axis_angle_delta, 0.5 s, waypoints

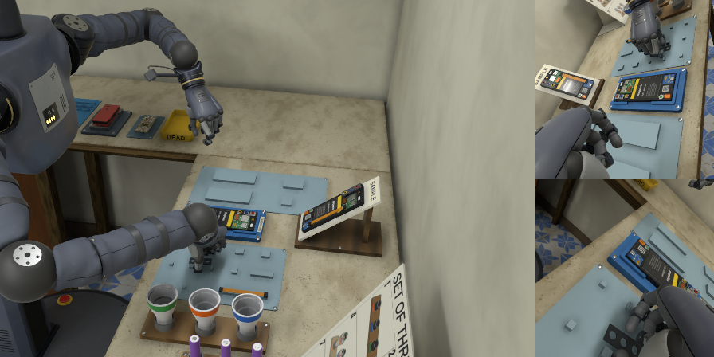R 474 -134 799, 0 0 -100, -9 100 0, 10, tips 18 29 107, 18 65 107, 7 43 74, -10 40 66, -21 39 60. L 404 187 922, 0 0 -100, -67 74 0, 23, tips 16 -20 107, 17 -73 108, 6 -43 74, -10 -40 66, -22 -39 59. Base. Camera 714 -1049 1644, -9 83 -55, 99 13 3

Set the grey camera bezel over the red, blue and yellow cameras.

right position: 0.0 0.0 -0.1; rotation: -0.53 -0.85 0.00 0.1; gripper: 0.1; thumb: 0.0 0.5 0.0; index: 0.1 -0.8 0.0; middle: 0.0 0.0 0.0; ring: 0.0 0.0 0.0; little: 0.0 0.0 0.0
left position: 0.0 0.0 0.0; gripper: 2.3; thumb: 0.0 0.0 0.0; index: 0.0 0.0 -0.1; middle: 0.0 0.0 0.0; ring: 0.0 0.0 0.0; little: 0.1 0.0 -0.1
base: 0.0 0.0 0.0
